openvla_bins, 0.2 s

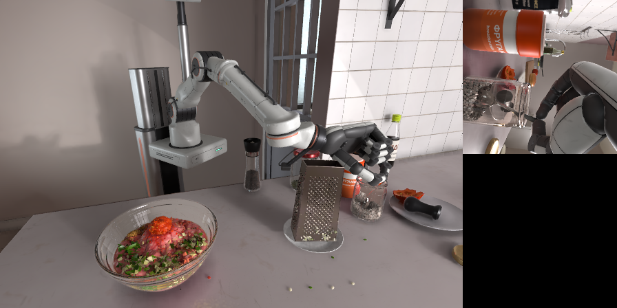R 390 60 596, 67 65 -34, 71 -44 55, 0, tips 24 54 156, 26 76 156, 9 64 89, -15 61 80, -32 59 73. Camera 408, -3 -93 -35

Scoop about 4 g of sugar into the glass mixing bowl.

127 125 128 116 137 118 0 128 128 128 128 128 128 128 128 128 128 128 128 128 128 128
